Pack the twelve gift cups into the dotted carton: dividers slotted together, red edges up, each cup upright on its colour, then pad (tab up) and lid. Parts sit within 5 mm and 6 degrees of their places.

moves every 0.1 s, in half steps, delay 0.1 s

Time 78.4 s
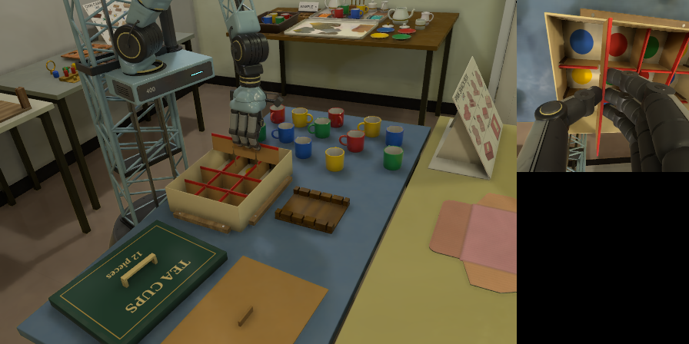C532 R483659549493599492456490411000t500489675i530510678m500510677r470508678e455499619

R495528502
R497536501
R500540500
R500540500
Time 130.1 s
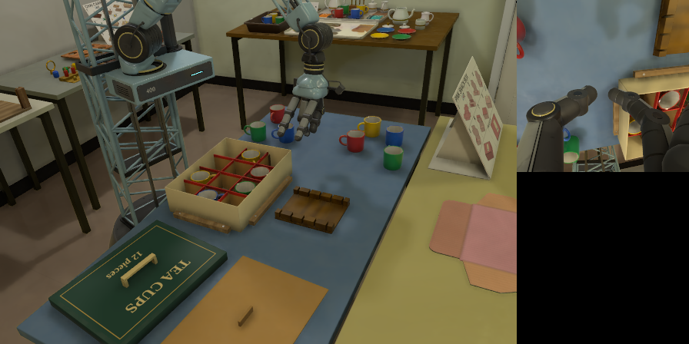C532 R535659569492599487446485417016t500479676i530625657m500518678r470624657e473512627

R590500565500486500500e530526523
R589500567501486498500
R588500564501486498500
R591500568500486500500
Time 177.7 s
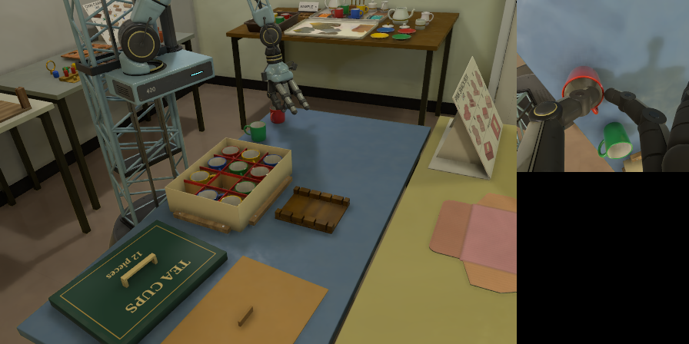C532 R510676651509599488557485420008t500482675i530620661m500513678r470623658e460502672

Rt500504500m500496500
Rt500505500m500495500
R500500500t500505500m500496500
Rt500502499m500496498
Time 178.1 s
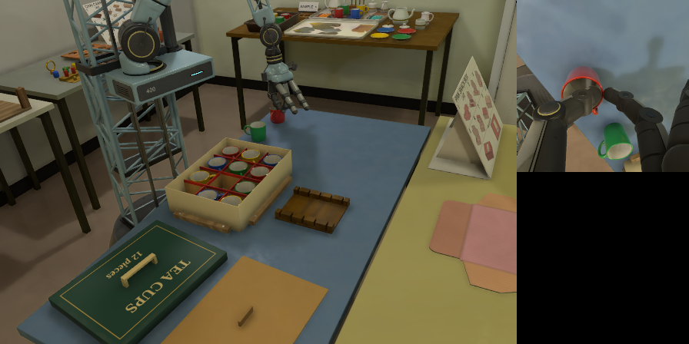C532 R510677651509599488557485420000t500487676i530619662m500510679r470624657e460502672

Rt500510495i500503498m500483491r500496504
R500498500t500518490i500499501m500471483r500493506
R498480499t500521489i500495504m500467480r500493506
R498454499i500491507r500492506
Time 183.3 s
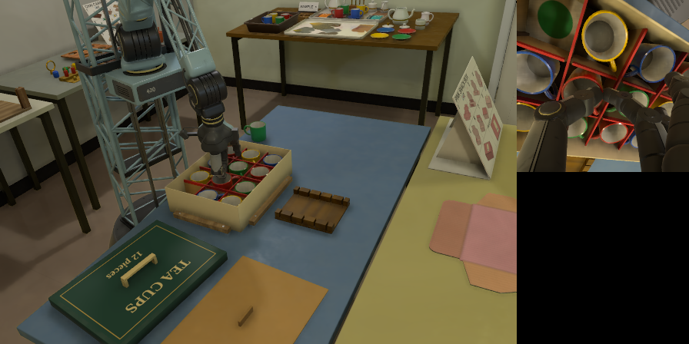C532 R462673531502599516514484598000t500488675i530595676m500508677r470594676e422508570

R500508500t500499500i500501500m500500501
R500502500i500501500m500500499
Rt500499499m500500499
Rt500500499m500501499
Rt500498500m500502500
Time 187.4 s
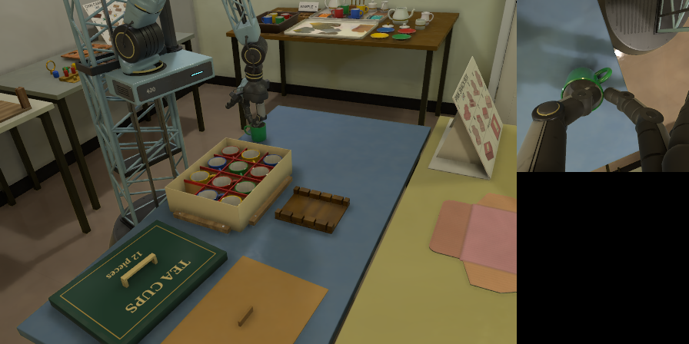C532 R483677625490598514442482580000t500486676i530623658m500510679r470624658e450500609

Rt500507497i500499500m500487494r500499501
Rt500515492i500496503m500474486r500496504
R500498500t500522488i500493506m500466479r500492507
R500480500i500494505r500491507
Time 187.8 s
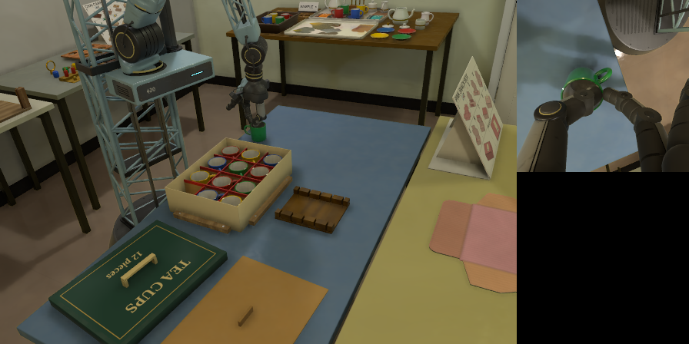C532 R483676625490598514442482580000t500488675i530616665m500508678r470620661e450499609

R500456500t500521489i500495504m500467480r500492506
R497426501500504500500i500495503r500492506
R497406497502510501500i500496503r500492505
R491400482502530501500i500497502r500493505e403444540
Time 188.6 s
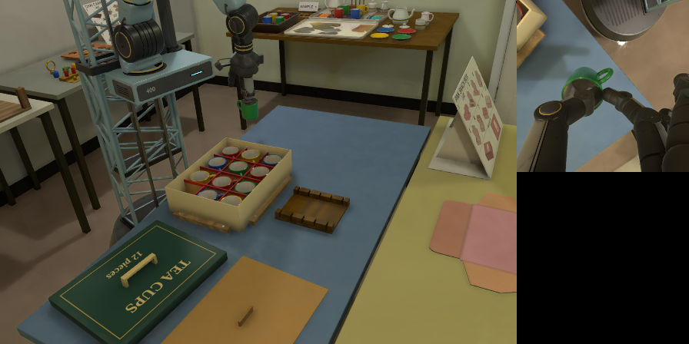C532 R477648612497598518483482597000t500488675i530606671m500508677r470602674e420483619

R460496397500564500500
R457500400499562502500
R457502398499562502500
R459500399498564499500i500501499
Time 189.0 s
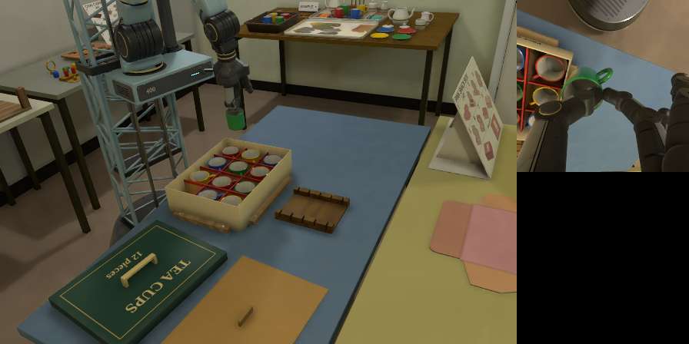C532 R469648590506598518530481593000t500488675i530603673m500508677r470602674e414482614

R459500399498564499500
R457500400497562501500i500500499
R459500399499562502500i500498501
R459498399497562501500i500496502
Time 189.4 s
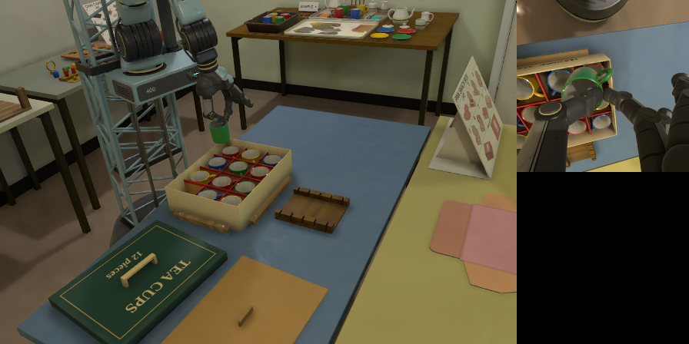C532 R460648568513598513570481569000t500488675i530603673m500508677r470602674e410483608

R458498401497562501500i500495503
R460500401497562501500
R460500401499562502500e507512473
R459500399500562500500e509512474
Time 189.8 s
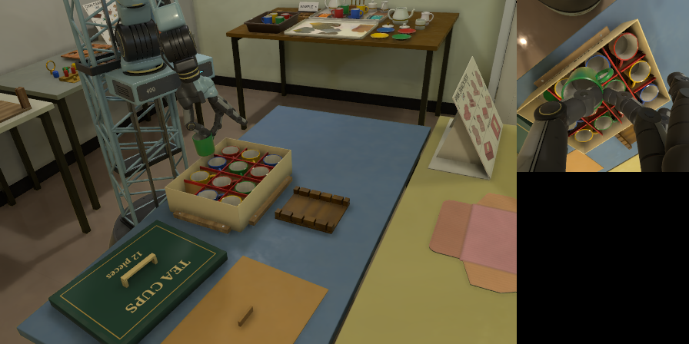C532 R451648546517598506594482529000t500488675i530598675m500508677r470602674e410485602

R461500400498562499500
R459502399497564501500
R462508404497562501500
R467520419497554501500
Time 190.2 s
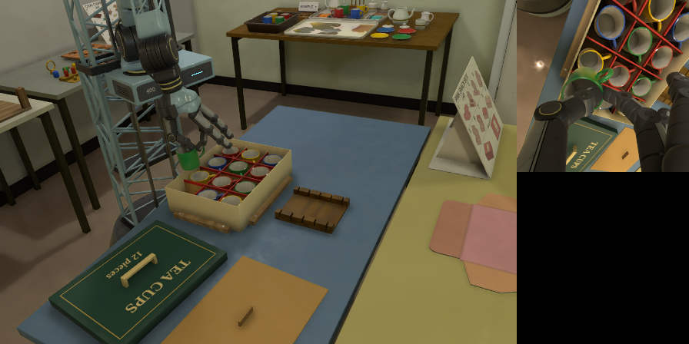C532 R443649524518598498597482483000t500488675i530598676m500508677r470602674e412489595

R475528438499544502500
R487520466499526502500
R498508489
hold
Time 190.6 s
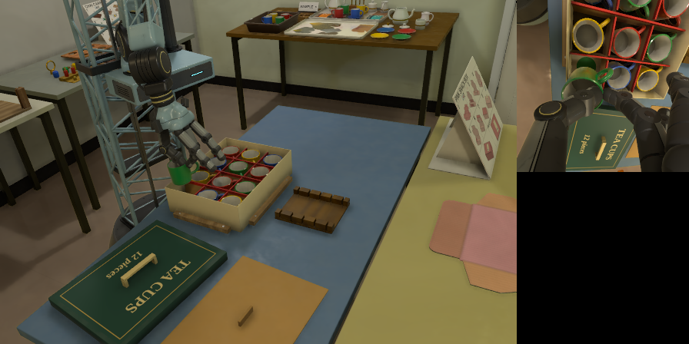C532 R439653515516598494591483463000t500488675i530598676m500508677r470602674e415493589

R501498503498500499500
hold
hold
hold
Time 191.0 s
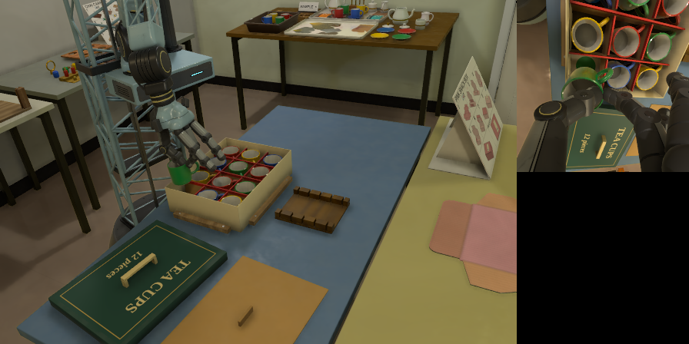C532 R439653515517598493591482463000t500488675i530598676m500508677r470602674e415493589

hold
R501518498
R501538496
R501552496
R501554498
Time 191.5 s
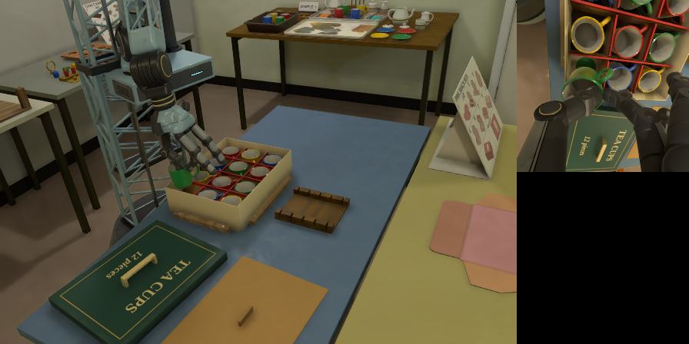C532 R439658515517598493591482463000t500488675i530598676m500508677r470602674e416496584

R500556500
R500558500
R500548500
R500534500t500516492m500474486r500505497
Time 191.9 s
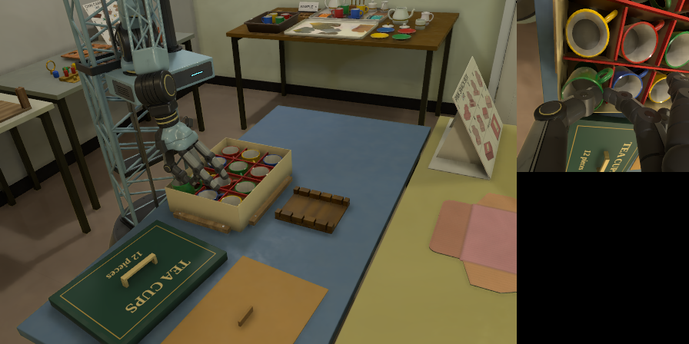C532 R439671514517598493591482463000t500488675i530598676m500508677r470602674e416503574

R499520502t500506498m500491496r500502499
R500510500t500499500m500500501r500501500
Rm500501500r500499500
R502502501
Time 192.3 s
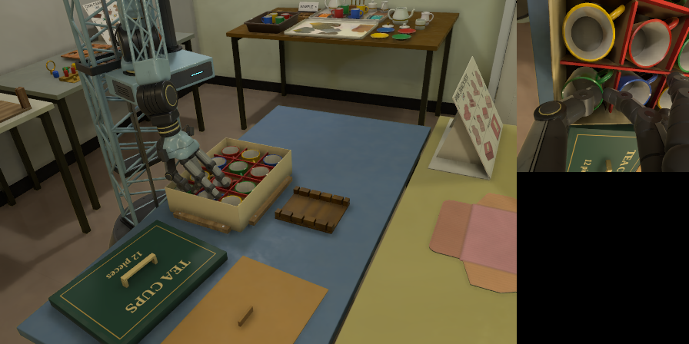C532 R439675515517598493591482463000t500486676i530598676m500508678r470602674e415504572

Rt500500499m500502499r500498502
Rt500498499i500505497m500505500r500501500
Rm500506500
Rt500498500i500504498m500506501r500503499
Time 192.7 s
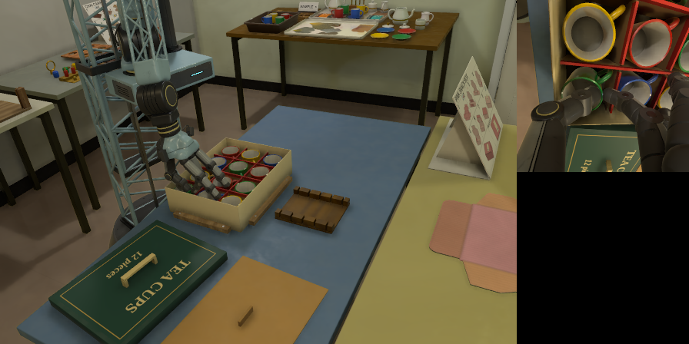C532 R439675515517598493591482463002t500484675i530601674m500509676r470603674e415504572

R502490501t500498500m500507502r500504498e507494509
R502476501t500499500m500507502e508486520
R502458501t500501500m500506502e505476534
R498444499i500508495m500501501r500508495e501470545
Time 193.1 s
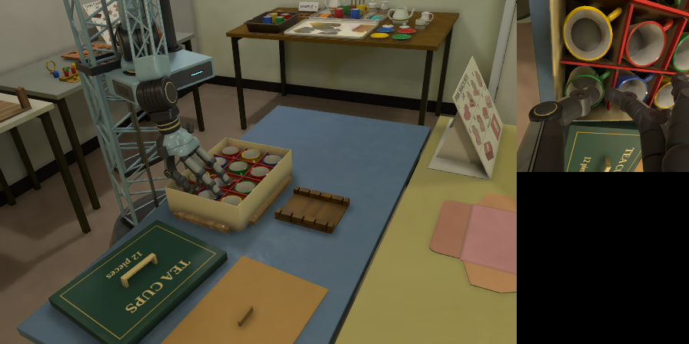C532 R440670515517598493591482463009t500483675i530603673m500516678r470606672e416501576

R498440499t500501501i500513491r500512491e501468547
R500448500t500500501i500513491m500498500r500514489e501474540
R500470500i500512491
Ri500510492r500508493
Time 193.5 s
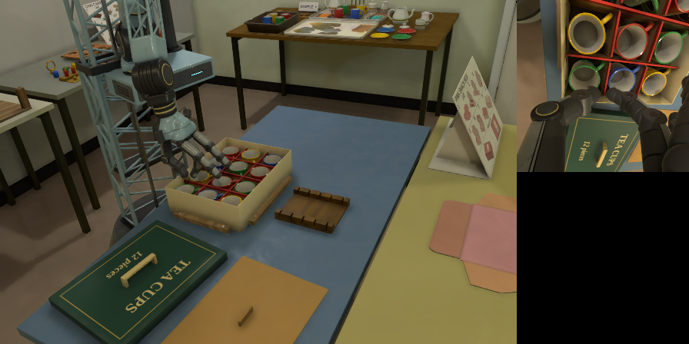C532 R440660515517598493591482463008t500484676i530617663m500515678r470619661e416496584

Ri500507494r500505496
R500500500
Ri500502498 B501500500
B510500500
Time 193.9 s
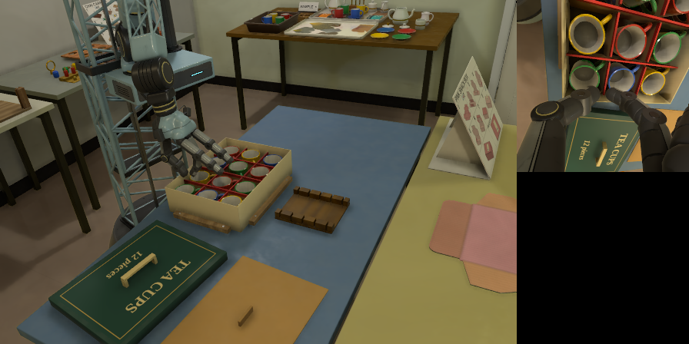C532 R440659515517598493591482463008t500484676i530624658m500514678r470625657e416496584

B525500500
B538500501
B543500502
Rr500500499 B537500502
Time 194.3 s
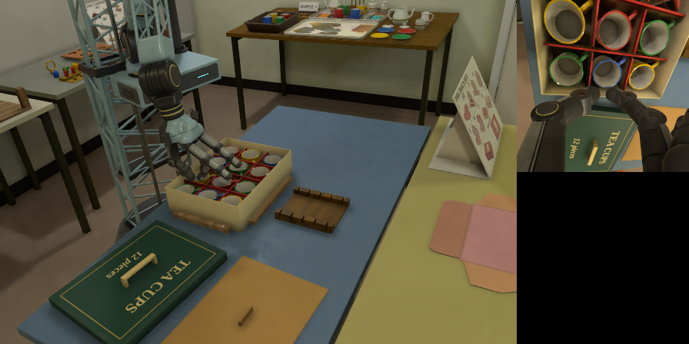C532 R449660504517598493591482462008t500484676i530624657m500514678r470624657e426496574

B522500502
Rr500501499
R497496503
hold
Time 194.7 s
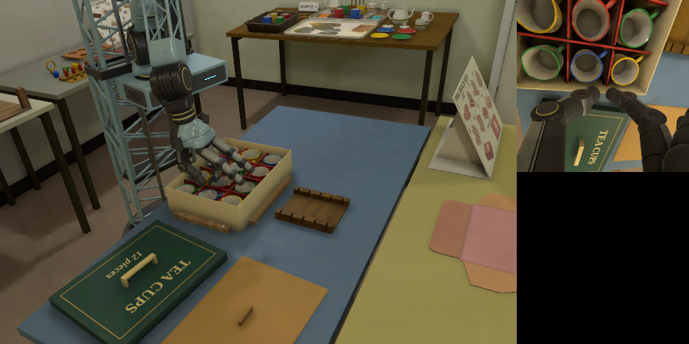C532 R454659501517598493591482463008t500484676i530624657m500514678r470625656e430496570

hold
hold
hold
hold
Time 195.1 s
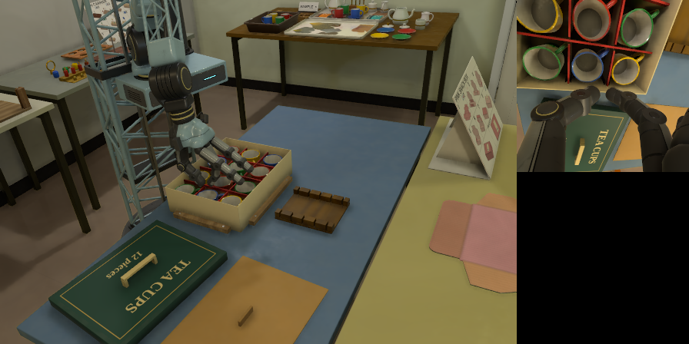C532 R453659501517598493591482463008t500484676i530624657m500514678r470625657e430496570

hold
hold
R509500467500502500500t500496500m500503500
R519498434501504503500t500495500m500505500
R527500410501504503500t500495500
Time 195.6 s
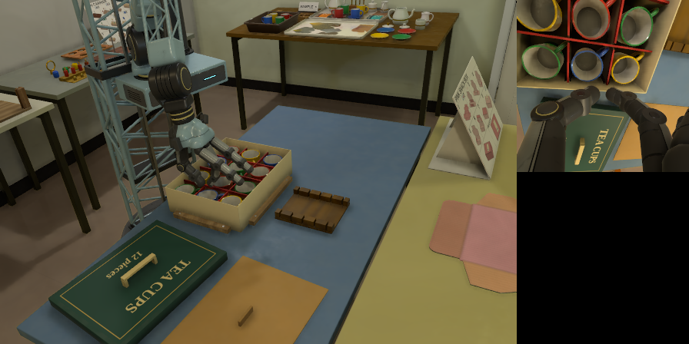C532 R454659496517598493591482462010t500482676i530624657m500516678r470625657e432499567

R533498399499506502500
R531498392499506502500
R533498393501506503500
R531498392499506502500e538558452
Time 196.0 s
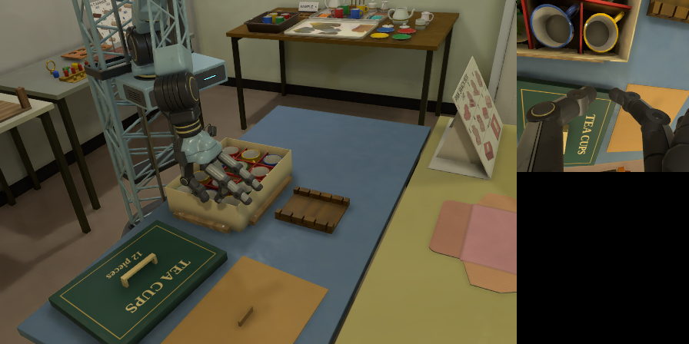C532 R461659474514599494589485458018t500478676i530624657m500519678r470625657e440509557

R531498392499506502500
R531500394499506502500
R532500395499506502500
R531498392497506501500
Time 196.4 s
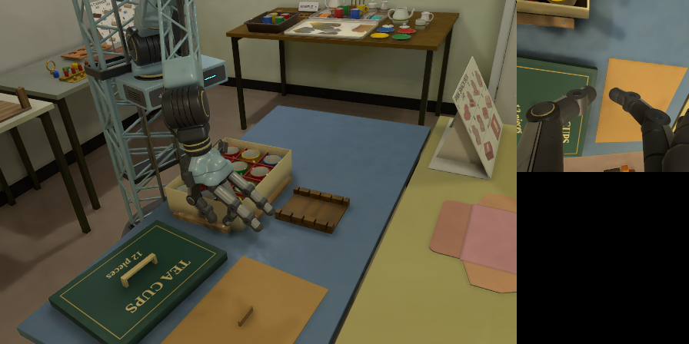C532 R468659451512599495588487454018t500478676i530624657m500519678r470625657e447524546

R531498392497506501500
R529504398499506502500
R530508402500506500500
R528524412500506500500
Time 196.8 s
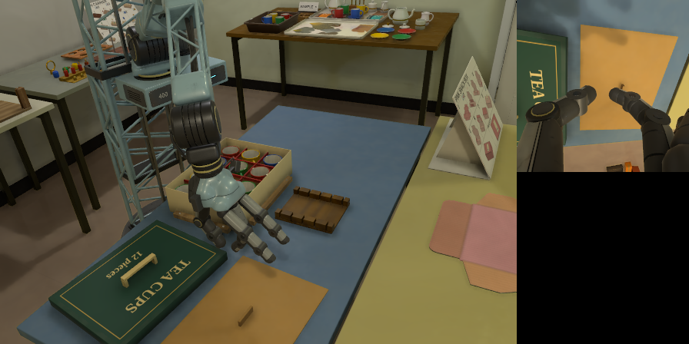C532 R475659428510599495586489450018t500478676i530624657m500519678r470625657e450543533

R523540421497504501500e481600440
R521554433497504501500e472600446
R514562448498506499500
R509556467
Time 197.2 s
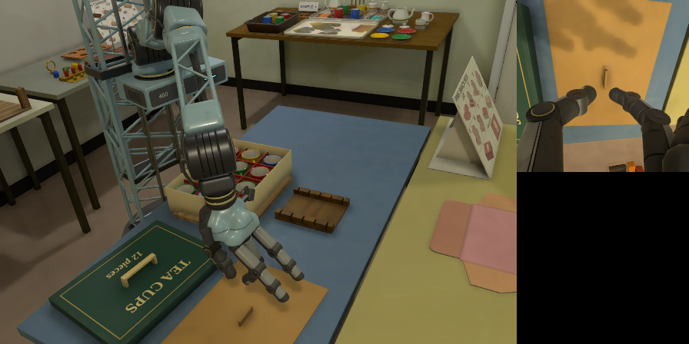C532 R480668412508600495584490446018t500478676i530624657m500519678r470625657e446566522

R505530487
R501506498498500499500
hold
hold
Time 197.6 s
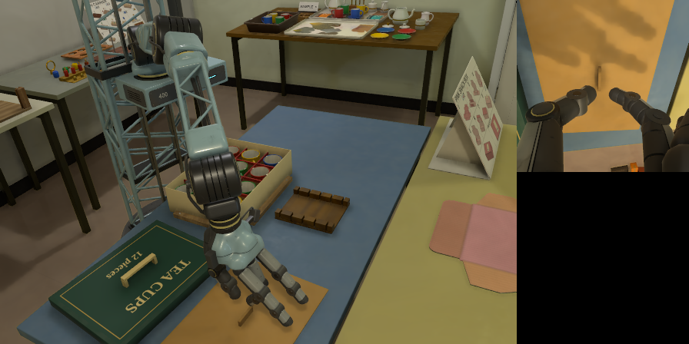C532 R481674410508599495583490445018t500478676i530624657m500519678r470625657e446571520

hold
hold
R500498500
hold
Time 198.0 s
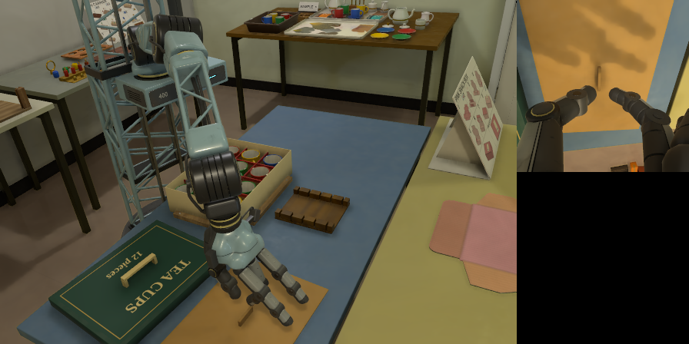C532 R481674410509599494583490445018t500478676i530624657m500519678r470625657e446571520

hold
hold
R500518500t500502500m500498500
R500536500t500502499m500497499
R502548501t500506498i500496503m500491497r500496503
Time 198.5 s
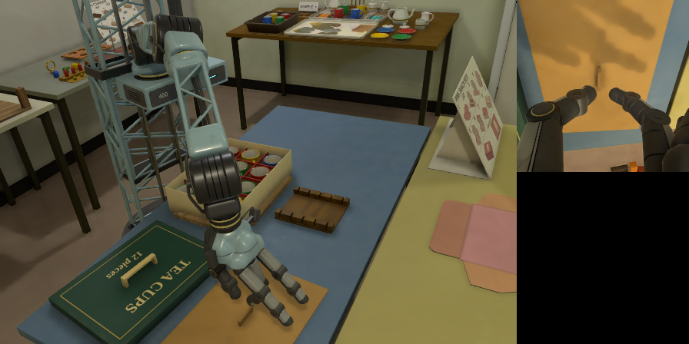C532 R481676410508599495583490445017t500479676i530624657m500519678r470625657e446573520

R502546501500498500500t500501500i500501500m500499500r500499500
R499538502t500503499i500499501m500495499r500498502
R500526500t500499501i500502498m500502502r500503498
R500514500t500503501i500501499m500498501
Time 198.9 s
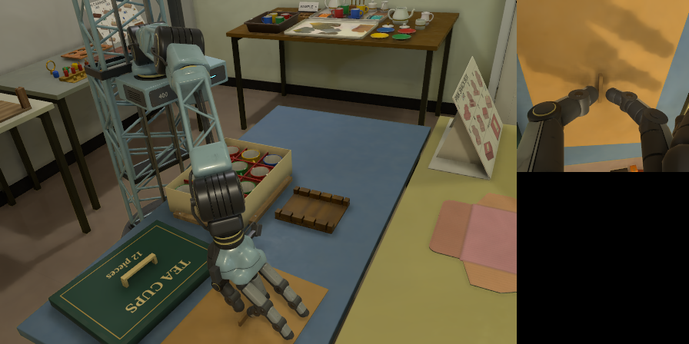C532 R481685410508600495584490446009t500482675i530623658m500513677r470623658e446578519

R500508500m500497501r500501499
Rt500504500m500495500
Rt500505500m500495500
Rt500502500m500499500
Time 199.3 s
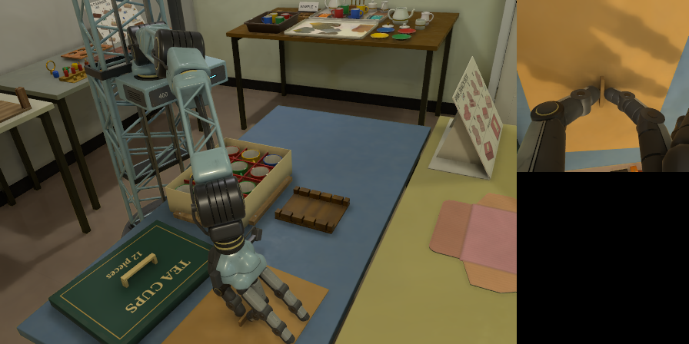C532 R481687410508599495584490446003t500484676i530624657m500511678r470625657e446579519

Rt500508497i500497503m500487494r500497502
Rt500516492i500494505m500474486r500493506
Rt500522488i500493506m500466479r500493506
R500498500i500492506m500467481r500492506
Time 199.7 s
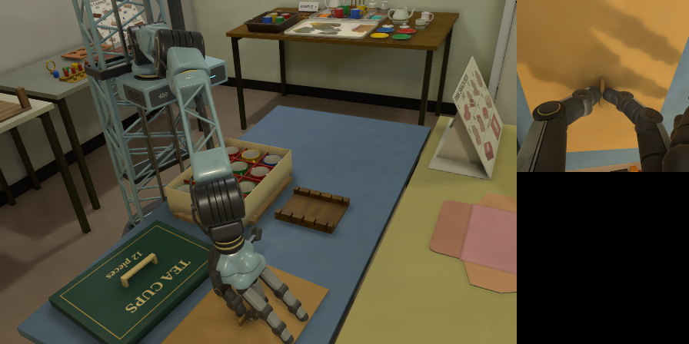C532 R481687410508599495584490446000t500487675i530619661m500509677r470619662e446579519

R500486500t500522489i500492506r500492506
R500468500i500492506m500467481r500492506
R500440500i500492505r500492505
R499418502i500492505r500492505
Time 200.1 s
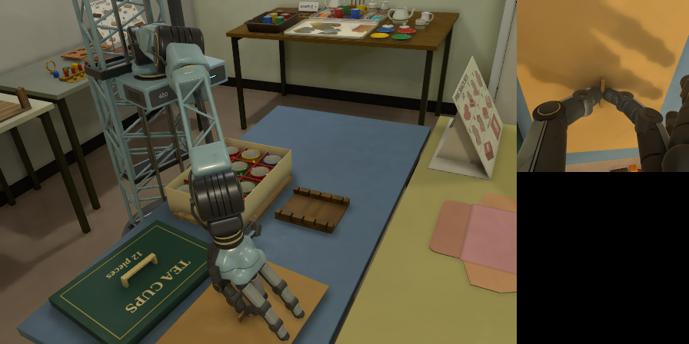C532 R481680410509599495584490446000t500487675i530610668m500509677r470610669e446574519

R499402508i500492505r500492505
R499404521i500492505r500492505
R496430543i500492504r500493504
R494458566
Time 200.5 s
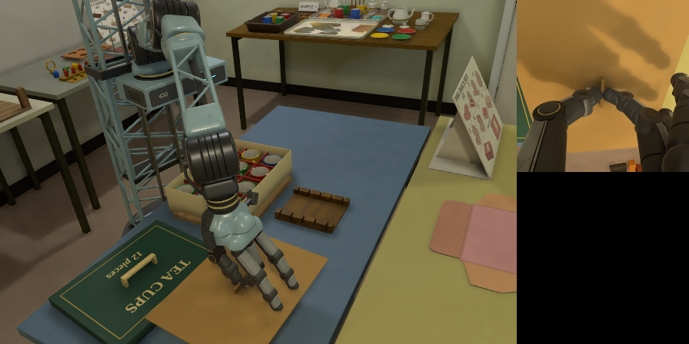C532 R480662414509599494584489446000t500487675i530600674m500509677r470600674e446557525

R493478582500498500500e515398554
R489488592i500497501
R488496600502498501500
R489498604
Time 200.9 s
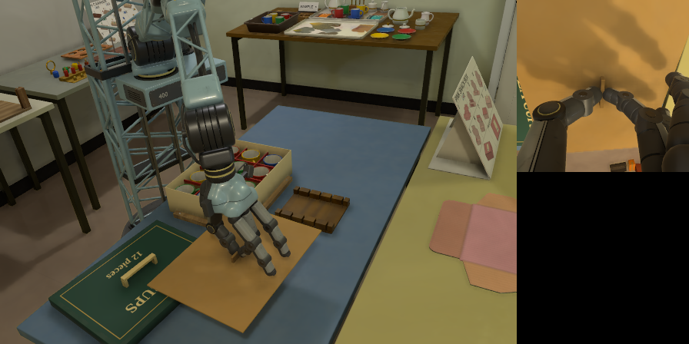C532 R478659434509599494584489447000t500487675i530595676m500509677r470598675e448535537

R491498605502498501500
R490498607
R488500606502498501500
R490500607
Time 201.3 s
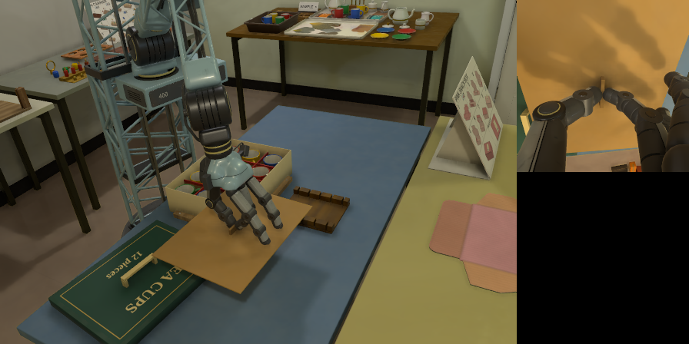C532 R476658457509599494585489448000t500487675i530595676m500509677r470598675e446519550

R488500606502498501500
R490500607
R491500605502498501500
R491500605
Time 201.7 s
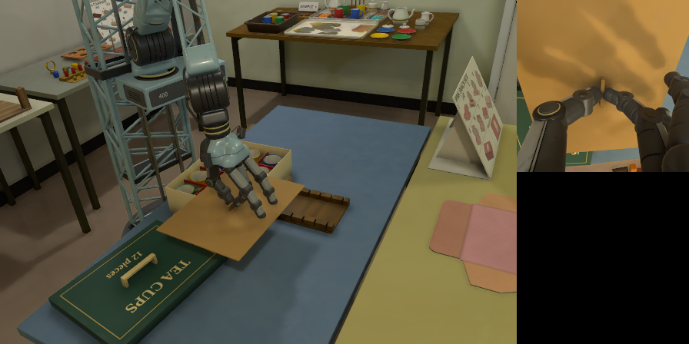C532 R474659480509599494585489449000t500487675i530595676m500509677r470598675e444507562

R490500607502498501500e497460556
R488500606e497462556
R491500605502498501500e490464552
R489500604502498501500
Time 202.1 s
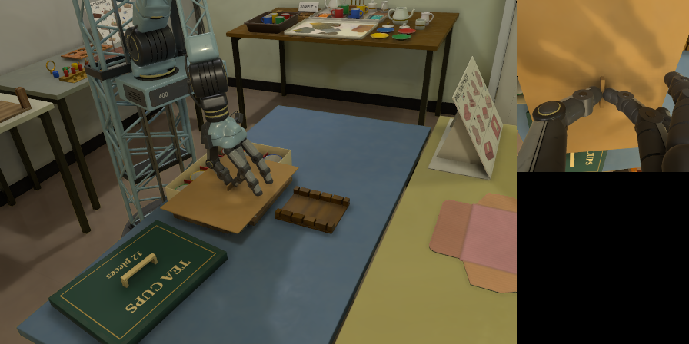C532 R471659503509599494586489450000t500487675i530595676m500509677r470598675e442498574

R490500607
R490500607502498501500
R490504600
R491510586502498501500
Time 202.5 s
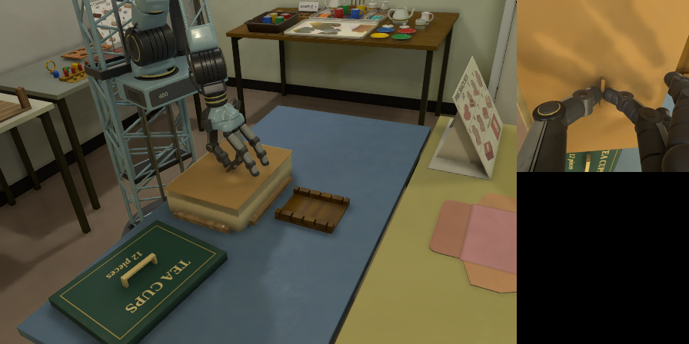C532 R469659525509599494587489451000t500487675i530595676m500509677r470598675e438491585

R495512564
R498508531
R499502508
hold
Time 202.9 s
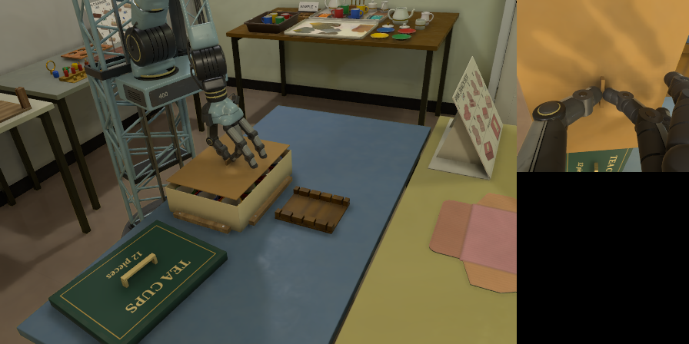C532 R468661534509599495587489452000t500487675i530595676m500509677r470598675e438490587

R501500498502500501500
hold
hold
R497498501
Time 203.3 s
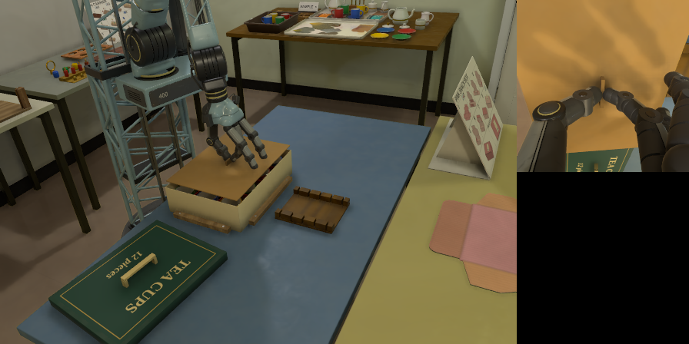C532 R468661534509599495587490452000t500487675i530595676m500509677r470598675e438490587

hold
R497504501496498499500
R497510501491498495500
R497512501489500494500
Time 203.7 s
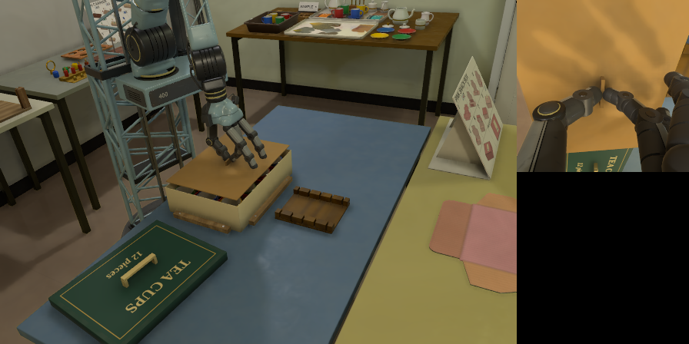C532 R468662534511599492587487453000t500487675i530595676m500509677r470598675e437490587

R497514501492500497500
R498512506
R499508508
R497512508504500501500
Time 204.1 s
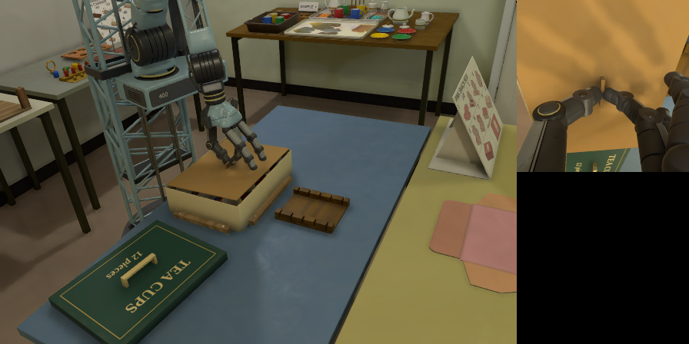C532 R467664535512599489587485454000t500487675i530595676m500509677r470598675e436490585

R499522502508500503500
R501526496509500503500
R500522494
R499518496502500501500
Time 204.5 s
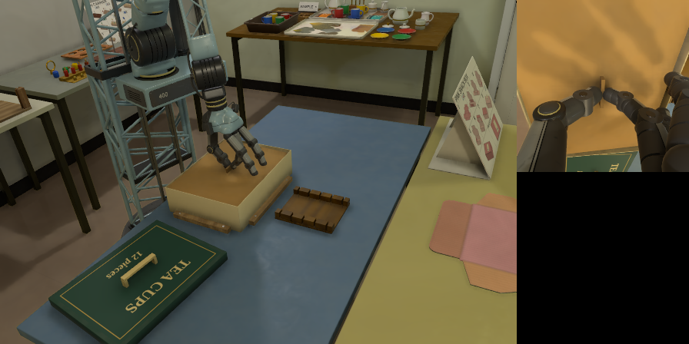C532 R468669535510599494588489453000t500487675i530595676m500509677r470598675e439494580

R501514496t500518492m500470484r500499500
R501508498t500508497m500487494
Rt500500499m500500501r500501500
Rt500499500m500501500r500501500
